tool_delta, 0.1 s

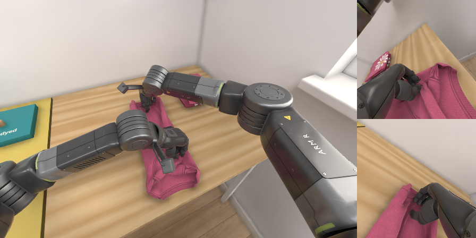R -128 464 502, -8 100 -3, -37 0 93, 21, tips 15 29 124, 20 65 126, 4 65 125, -12 66 122, -27 67 109. L 6 462 266, 1 100 0, -79 1 -61, 0, tips 17 -46 121, 22 -58 126, 5 -54 124, -12 -51 121, -27 -53 109. Base. Camera 481, 2 73 68, 100 -3 0

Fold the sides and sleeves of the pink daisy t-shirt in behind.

R499501503500500500503t500500500i500503501m500502501r500501500l500500500 L500501496500500498500t501484492i498516494m500504498l500500500 B500500500
